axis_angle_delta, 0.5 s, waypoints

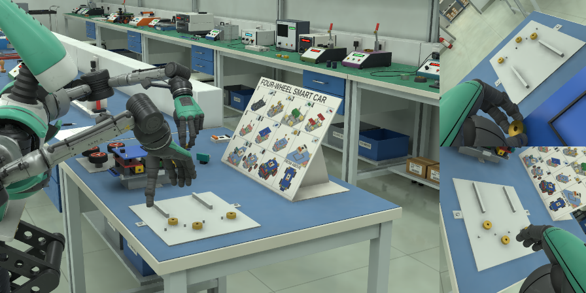R 431 -367 138, 0 0 -100, 50 87 0, 96, tips 15 -21 118, 21 114 119, 4 115 121, -12 116 117, -27 111 98. L 532 114 112, 0 -5 -100, -15 99 -5, 11, tips 18 -34 124, 24 -63 126, 2 -57 124, -10 -43 56, -22 -42 51. Base. Camera 335 -1601 583, 17 95 -27, 98 -18 -1

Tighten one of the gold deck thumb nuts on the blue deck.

right position: 0.1 0.0 -0.1; thumb: 0.0 0.1 0.0; index: -0.1 0.0 0.0; middle: 0.0 0.0 0.0; ring: 0.0 0.0 0.0; little: 0.0 0.2 -0.2
left position: 0.1 -0.1 -0.1; rotation: 0.00 0.01 -1.00 15.3; gripper: 0.0; thumb: -0.6 -4.3 -2.5; index: -0.5 3.0 -1.5; middle: 0.3 1.9 -1.1; ring: 0.0 0.0 0.0; little: 0.0 0.0 0.0
base: 0.0 0.0 0.0
